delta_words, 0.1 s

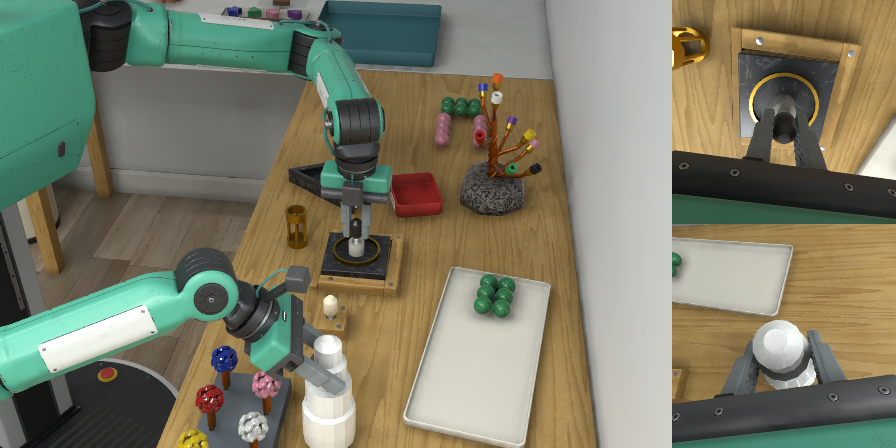R -15 787 780, 71 71 2, 4 0 -100, 48. L 24 845 1165, 0 100 0, 98 0 -21, 20. Camera 924, -1 58 81, 100 1 0

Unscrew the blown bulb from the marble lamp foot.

R left 1 up 2 tipaway 0 close 10 L left 1 up 1 tipaway 0 open 10
